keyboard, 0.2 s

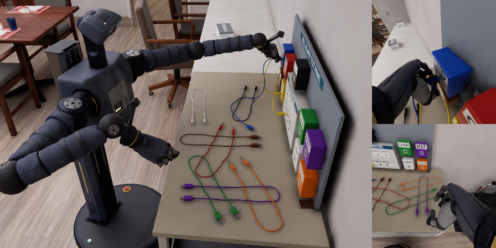R -95 716 856, 21 86 45, 90 0 -43, 14, tips 18 26 107, 18 67 108, 6 43 75, -10 40 67, -21 39 59. L 458 757 1649, 51 86 -2, -20 10 -98, 3, tips 17 -36 105, 17 -63 109, 6 -44 66, -10 -42 59, -22 -40 54. Base. Camera 941, -2 57 82, 100 4 0

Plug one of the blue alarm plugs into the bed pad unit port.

L> z6 thumb -1 9 2 index -1 -7 3 middle 0 -1 5 ring 0 1 2 little 1 1 3
